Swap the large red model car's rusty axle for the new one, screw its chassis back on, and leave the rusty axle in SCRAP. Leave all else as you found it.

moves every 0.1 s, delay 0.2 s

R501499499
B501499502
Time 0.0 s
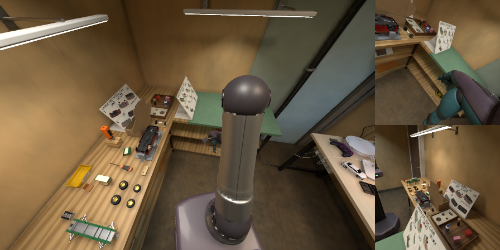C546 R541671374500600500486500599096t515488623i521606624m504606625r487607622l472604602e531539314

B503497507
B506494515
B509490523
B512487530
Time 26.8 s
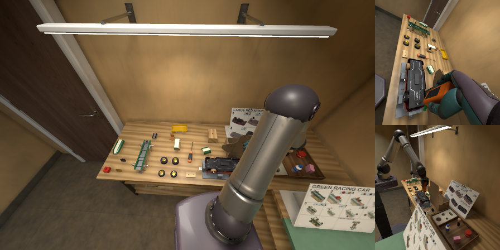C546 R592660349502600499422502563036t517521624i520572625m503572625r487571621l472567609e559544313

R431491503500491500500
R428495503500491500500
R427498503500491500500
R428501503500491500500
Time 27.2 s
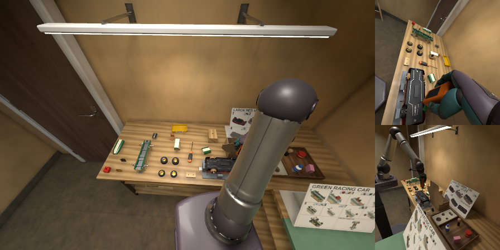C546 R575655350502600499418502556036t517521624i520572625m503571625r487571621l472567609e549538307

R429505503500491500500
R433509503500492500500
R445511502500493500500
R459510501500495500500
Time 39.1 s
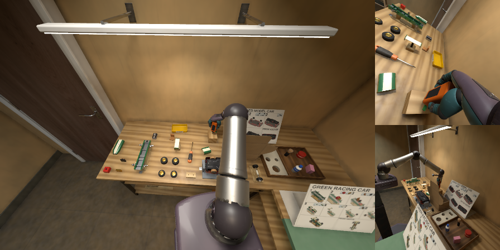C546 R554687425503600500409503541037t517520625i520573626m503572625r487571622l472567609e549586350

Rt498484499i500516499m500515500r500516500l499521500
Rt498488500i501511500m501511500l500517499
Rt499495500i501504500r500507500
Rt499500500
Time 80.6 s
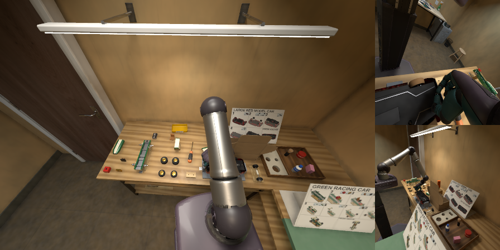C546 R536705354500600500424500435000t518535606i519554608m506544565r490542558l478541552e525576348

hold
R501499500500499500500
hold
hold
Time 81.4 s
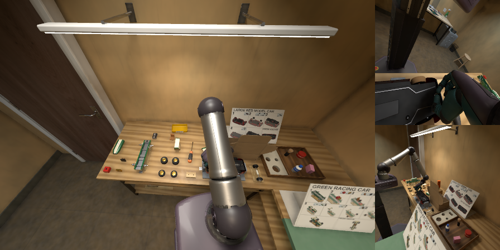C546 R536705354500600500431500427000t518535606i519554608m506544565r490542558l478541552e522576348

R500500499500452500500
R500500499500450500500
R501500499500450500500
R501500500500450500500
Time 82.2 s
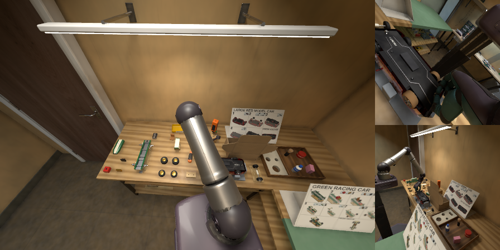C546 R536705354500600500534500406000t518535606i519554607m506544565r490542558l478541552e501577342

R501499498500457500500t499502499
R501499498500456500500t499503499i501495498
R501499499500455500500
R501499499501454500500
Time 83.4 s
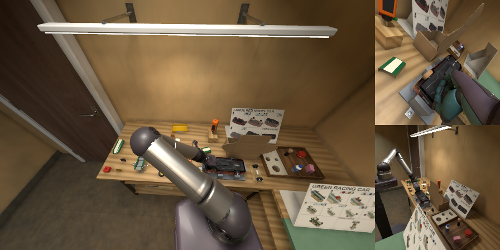C546 R537705353500600500598500522000t518539605i519553608m506544565r490542558l478541552e465583316

hold
R501500500
R501500499500500500500t500501500
Rt500499501i500500499m500500502r500500502l501500502
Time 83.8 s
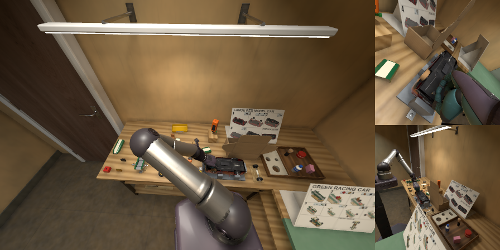C546 R537705353501600499600499502000t518540605i519552608m506544565r490542558l478541552e465585316

Rt500496501i499505500m500499507r501497504l501498503
Rt500494501i499508500m500500505r500499505l501498506
Rt500495501i499508500m500500504
Ri499504500m500500502r500500502
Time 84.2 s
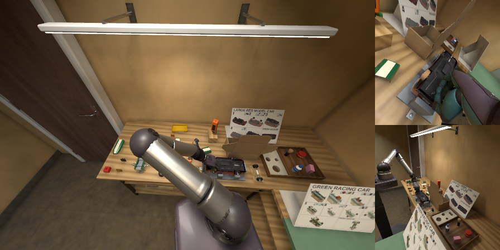C546 R537705353501600499600499503000t518538605i519554607m506543569r490541560l479540555e465585316

Rm500500502r500500502l500500502
R501499499m500500502r500500502
Rm500500502r500500502
Rm500500502
hold
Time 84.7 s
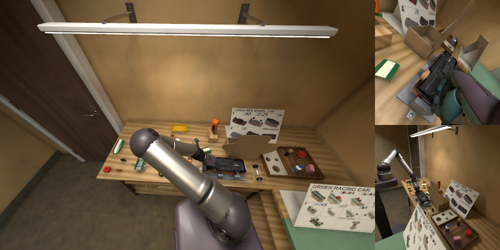C546 R537705353501600499600499503003t517534606i518560608m506543572r490541565l479539559e465585316

hold
R501500499500503500500r500500501
R501500500500513500500
R501500501500524500500
R501500501500532500500
R500500501500536500500
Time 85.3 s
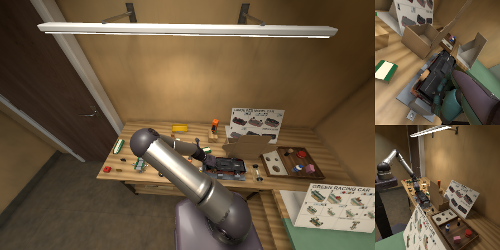C546 R537705353501600499600499495003t517534606i518560608m507543574r490540566l479539560e465585316

R501499501500538501500
R501499501500539501500
R501499501500539501500
R501500500500539500500
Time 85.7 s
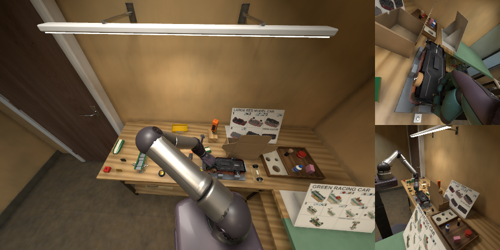C546 R537705353501600499592499460003t517534606i518560608m507543574r490540566l479539560e467588321

R501500500500539500500
R501500500500529500500
R501500500500517501500
hold
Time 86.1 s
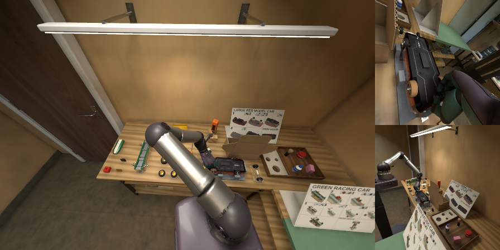C546 R537704354500600499560499420003t517534606i518560608m507543574r490541566l479539560e473591329

hold
hold
Rt500500501
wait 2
Rt500504500i500495500
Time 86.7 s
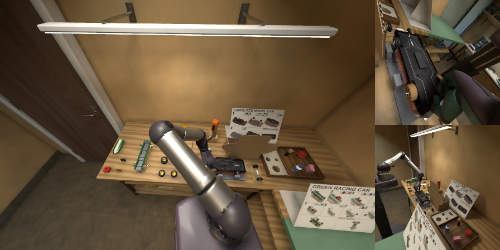C546 R537704354499600499552500415002t517534606i518560608m507543574r490541566l479539560e476591332

hold
R501500499i501495500
Ri501495500
Rt500501500i501495500
Rt500498501
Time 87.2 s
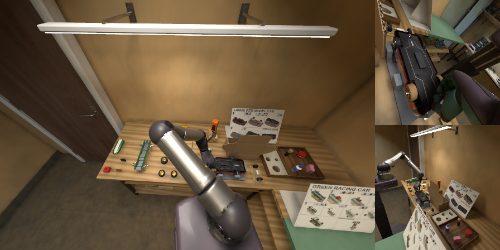C546 R537704354499600499552500415000t517538606i519555608m507543574r490541566l479539560e476591332

Rt500500499i500498499r500500499l500500499
Rt500503499i500496498m500500497r500500497l500500497
Rl501500497
Rm500500497r500500497
Rt501503499i501497498m500500497r500500497l501501498
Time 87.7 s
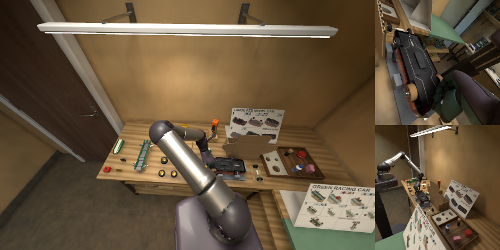C546 R537705354499600499552500415000t517539606i519551607m507543572r490540564l479539558e476591332

Rt501504499m500500497l500500498
Rm500500497r500500497l500500498
Rm500500497r500500497l500500498
Ri500496498m500500497l500501498
Rr500501498
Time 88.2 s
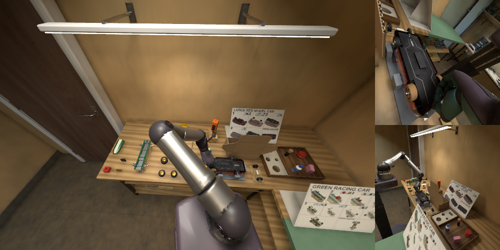C546 R537705354499600499552500415000t518540606i520551608m507543568r490540561l479539555e475591332

Rm500501498l500501499
Rl500501499
Rr499501499
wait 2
R501499499t500503498i500497498
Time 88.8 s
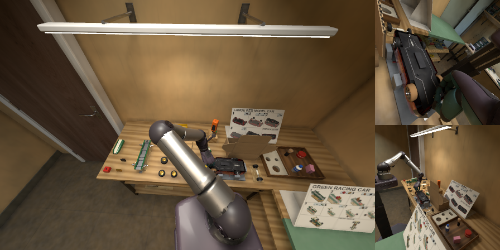C546 R537704354499600499552500415000t518540606i519551608m507545564r490542558l478541552e476591332

Rt500498499i500503499m500499503r500500502l501499502
Rt500492500i499511500m500498505r500499507l501498503
Rt500490500i498514500m500499507r500498507l501498506
R501499500t500491501r500500502l500499505
R500499501501500500500m499501505r500500502
R500501501r500500502l500500502
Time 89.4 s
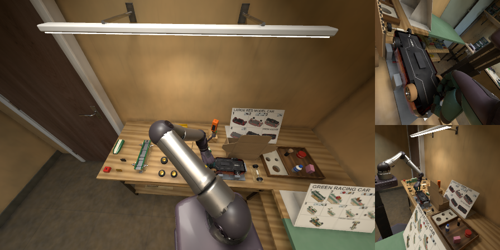C546 R537704354499600499552500415005t518532606i518562607m507543570r490540564l479539557e475591332

R501503500r500500502
R501505499m500500501r500500502
R501505499r500500501
R501504499
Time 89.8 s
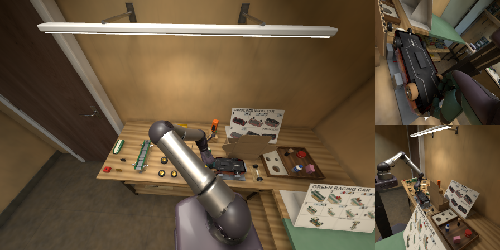C546 R536705354499600500552500415010t518529606i517565608m506544574r490540565l479539559e475591332

hold
hold
hold
hold
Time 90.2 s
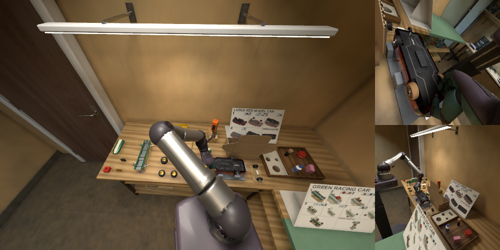C546 R536706354499600500552500415010t518529606i517565607m506543574r490540566l479539560e475592332

R501499500t500505500i501495500
R501499501
hold
R501500500t500497500i500495500
Ri500495500
Rt500497500
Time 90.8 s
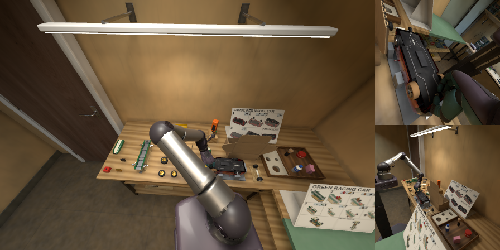C546 R536706355499600500552500415004t517533607i518561608m506543574r490540566l479539560e476593332

Ri501495500
Ri501495500
hold
Rt500502499i500500499
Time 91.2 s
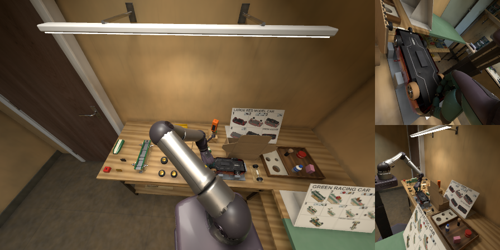C546 R536706355499600500552500415005t517530607i519555608m506543574r490540566l479539560e475593332

Rt500504498i500498498m500500498r500500498l500500499
Rt501506498i501496497m500500497r500500497l501500497
R501498499t501505498m500500497
R501496499t501505499i501494498m500500497r500500497
Rm500500497r500500497l501500497
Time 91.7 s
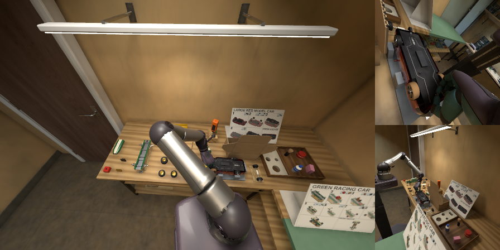C546 R536706355499600500552500415000t518533605i519553607m506543572r490540564l479539558e475593332

R501498499t500504498i501493497m500500497
Rt500506497i501493496m500500497r500500497
Rm500500497r500501497l500500498
hold
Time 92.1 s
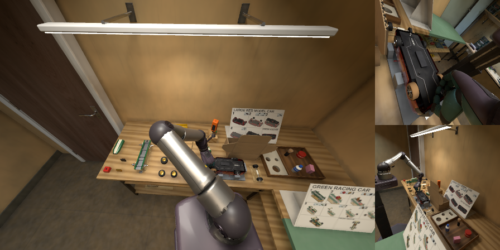C546 R536706354499600500552500415000t518534606i520553608m506544568r490540561l479539555e475592332

Rm500500497r500501497l500501498
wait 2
Rt500503499i500496498
Rt500499500i500499500m500500501r500500501l500499501
Rt500498500i500502500
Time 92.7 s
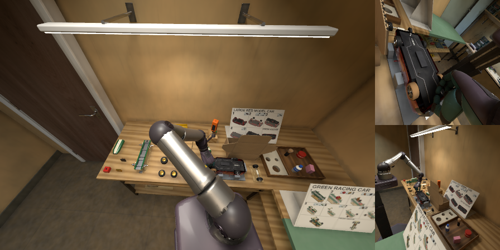C546 R536706355499600500552500415000t518535606i519553608m506544564r490541557l479540552e475592332

Rt500496500i500504500
Rt499490500i499514499m500500503r500500502l500500502
Rt499486501i498520499m500500506r500498503l500500503
Rt499491500i498515499m500500506r500499506l501499503
Ri498507500m500500506l501499503
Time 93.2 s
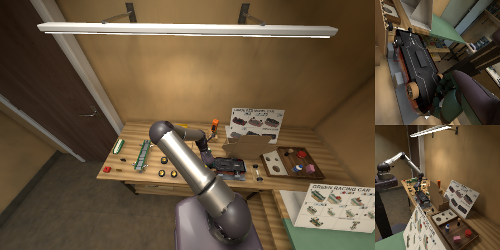C546 R536705355499600500552500415010t517528606i519562608m506543567r490541559l479539554e475592332

hold
Rr500500502l500500502
R501495499m500500501
R501488499r500500502
R502481502500505501500l500501501
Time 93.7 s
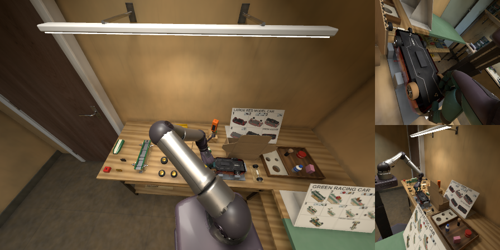C546 R536705355499600500552500415022t517521606i517573608m506543573r490540564l479538557e475592332

R503477508500514501500
R506476516500523500500l500501501
R508476523500529500500
R508478527500532500500
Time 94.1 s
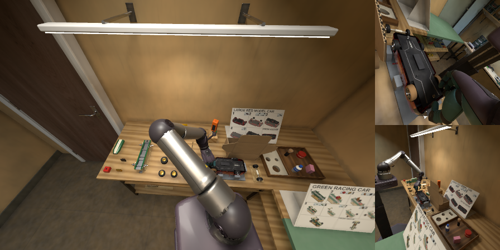C546 R537700355499600500548501412022t517521606i517573608m506543574r490540566l479539559e477589332

R509479529500534500500
R509480530500534500500
R510481531500534500500
R510482532500534501500
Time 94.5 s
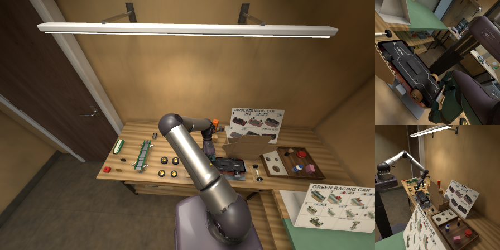C546 R539693364500600500514500401022t517521606i517573608m506543574r490540566l479539559e486588338

R510483532500534501500
R510483532500534501500
R510484532500534500500
R509484532500534500500
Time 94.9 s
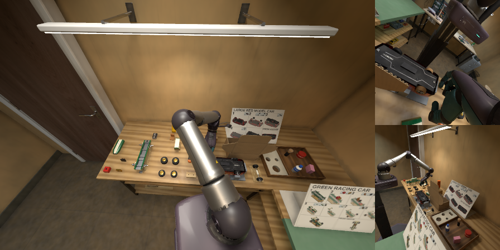C546 R542687375500600500474500403022t517521606i517573608m506543574r490540566l479539559e498589345

R509484532501534500500
R509484532501534500500
R509484532501534501500
R509484532500534501500
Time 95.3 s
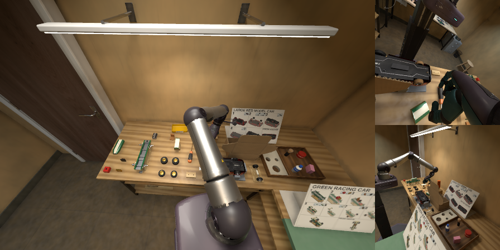C546 R545681386500600500439500421022t517521606i517573608m506543574r490540566l479539559e509590350

R509484532500534501500
R510484532500534500500
R510484532501534500500
R509484532501534500500
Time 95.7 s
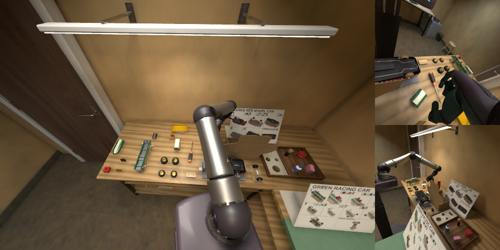C546 R547677396500600500415500447022t517521606i517573608m506543574r490540566l479539559e519589352

R509484532501534500500
R509484532501534500500
R509484533501534500500
R508483532501534500500
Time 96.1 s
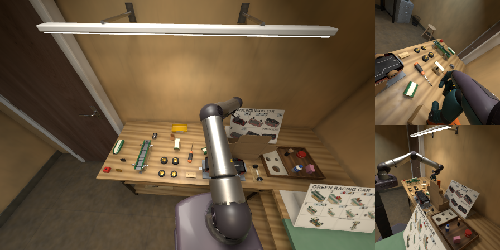C546 R550671408500600499401500488022t517521606i517573608m506543574r490540566l479539559e525588352

R508484531500533500500
R508485527500530500500
R507488522501524500500
R504491515501516500500
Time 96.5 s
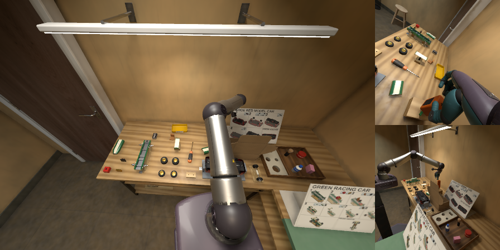C546 R553666419500600499404500528022t517521606i517573608m506543574r490540566l479539559e528586352

hold
hold
hold
hold
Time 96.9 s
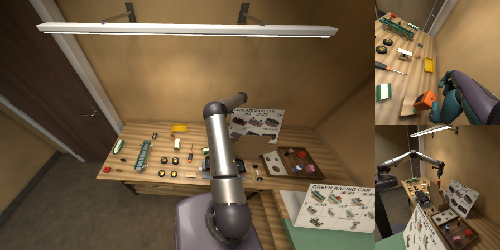C546 R555663426499600499412500548022t517521606i517573608m506543574r490540566l479539559e528584351

hold
hold
hold
R500500498
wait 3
Rt500500501i500501502m500500501
Rt501495509i499508510m499501512r500499504l500499501
Rt502484516i501520516m499511532r499503526l502497513
Rt500473516i503526514m498540547r497527550l499509538
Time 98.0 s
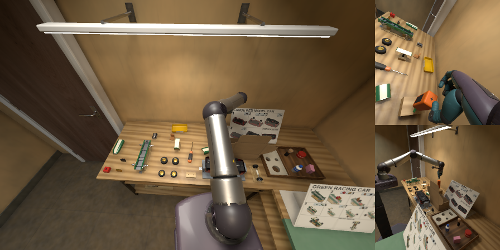C546 R555663426500600500413500549022t517521607i517573609m506543575r490540566l479539559e528584351

Rt498474509i504521507m499559539r497554551l494541547
Ri504513500m499552519r496563529l491562531
Rt498493499m500525503r500544507l494555507
Rt499496499m500510499r501517498l499528495
